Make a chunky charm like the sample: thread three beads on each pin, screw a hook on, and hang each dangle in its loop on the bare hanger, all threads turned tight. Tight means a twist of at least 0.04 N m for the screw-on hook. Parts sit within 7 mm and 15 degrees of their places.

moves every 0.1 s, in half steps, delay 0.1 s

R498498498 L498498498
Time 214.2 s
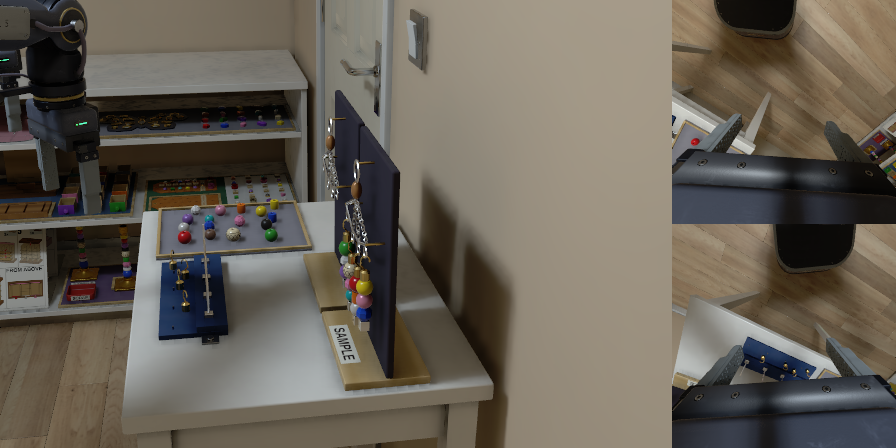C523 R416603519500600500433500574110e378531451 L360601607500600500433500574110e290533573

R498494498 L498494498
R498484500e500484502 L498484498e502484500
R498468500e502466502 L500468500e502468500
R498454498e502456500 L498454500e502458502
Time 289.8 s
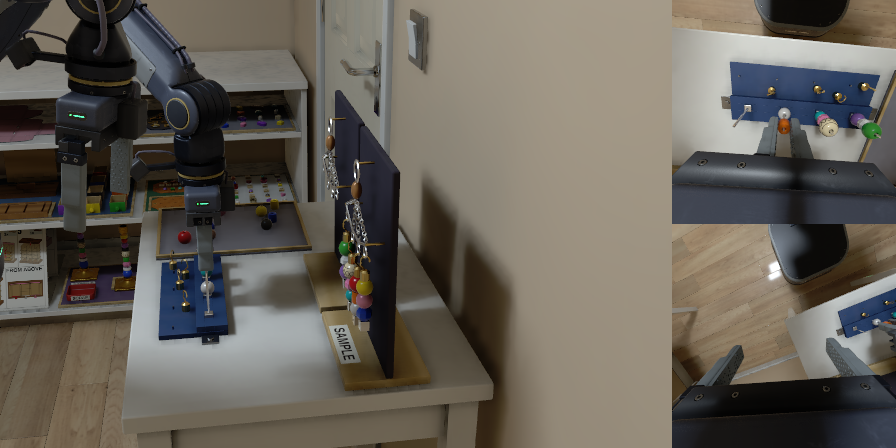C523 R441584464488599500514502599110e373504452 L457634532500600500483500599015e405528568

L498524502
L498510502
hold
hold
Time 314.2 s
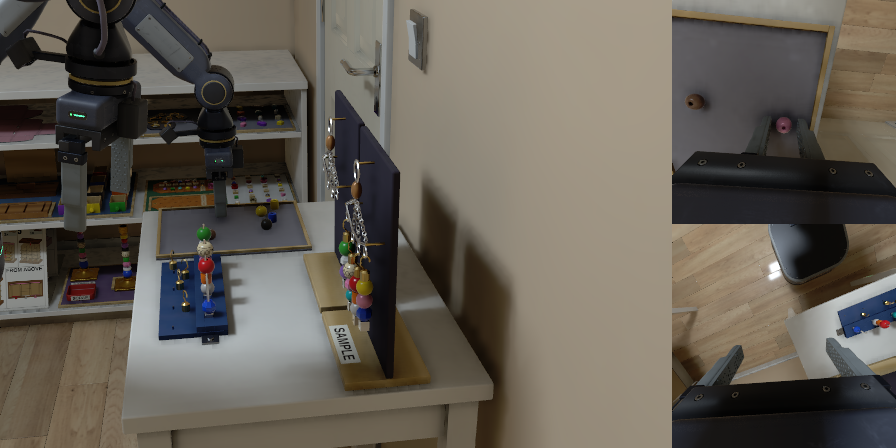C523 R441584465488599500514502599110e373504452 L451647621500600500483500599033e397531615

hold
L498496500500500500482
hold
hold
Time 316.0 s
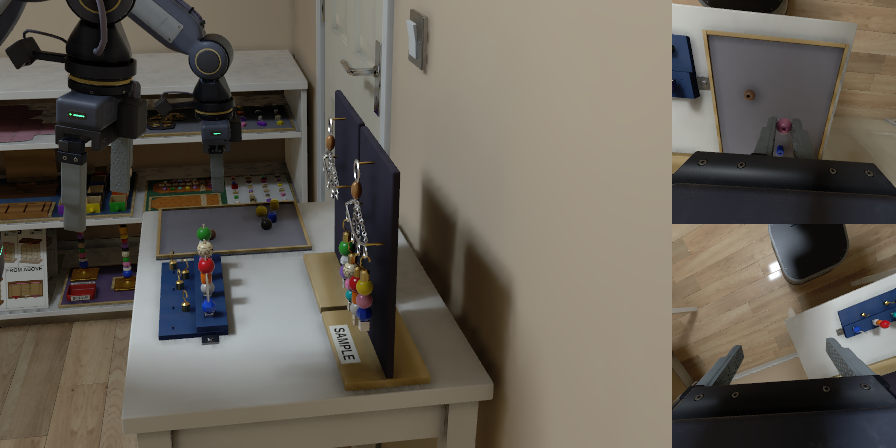C523 R441584465488599500514502599110e373504452 L452630606500600500483500599020e392521607

L506484392
L509488390
L508494394
L508496394e521506453
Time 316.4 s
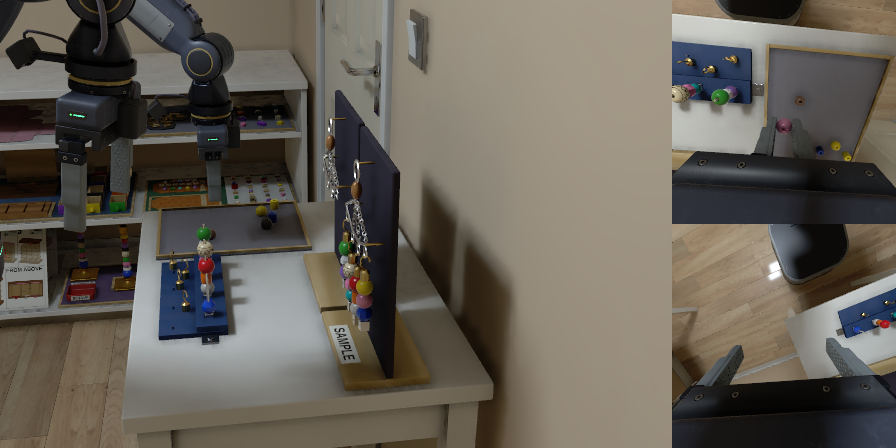C523 R441584464488599500514502599110e373504452 L454626583500600500483500599020e394519596

L508498394e523510451
L508498394e521512447
L506498392
L506498392
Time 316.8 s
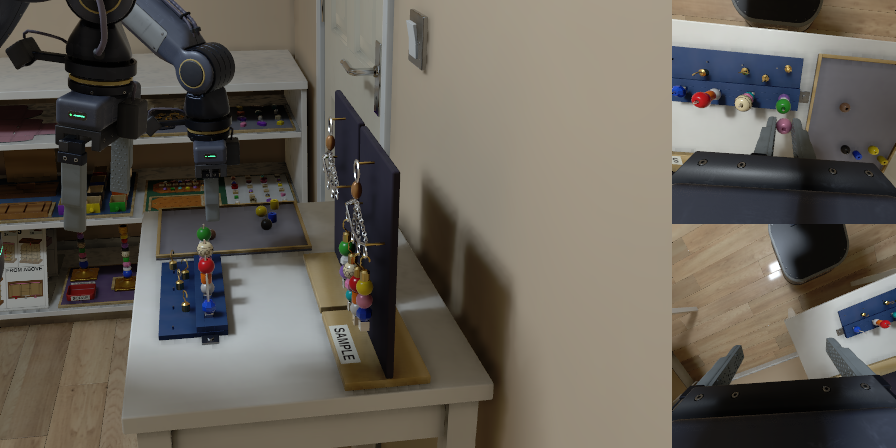C523 R441584464488599500514502599110e373504452 L456626560500600500483500599020e399521585

L508498394
L508500392
L506500394
L506498406
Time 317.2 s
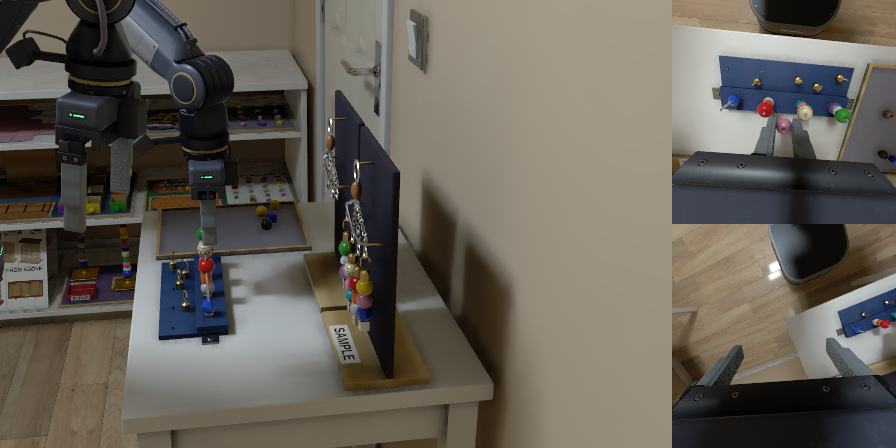C523 R441584464488599500514502599110e373504452 L458626537500600500483500599020e403525572

L505498418
L503498444
L502498466
L501498486
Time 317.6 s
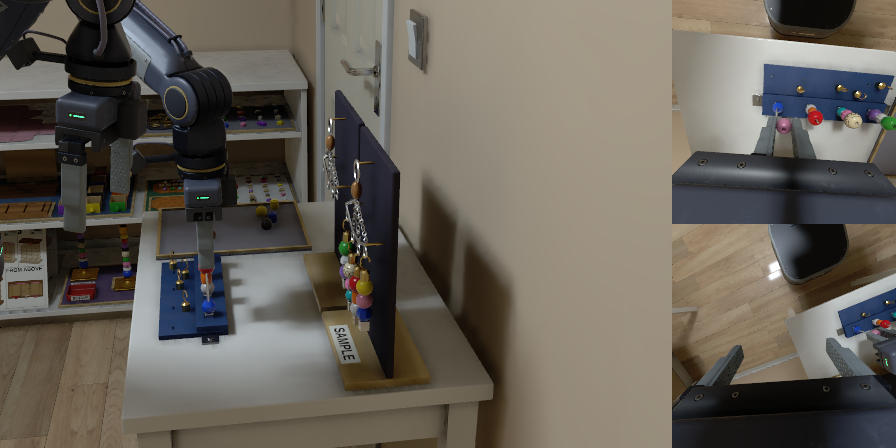C523 R441584464488599500514502599110e373504452 L460626519500600500483500599020e405529560

hold
hold
hold
L498506502
L498512502
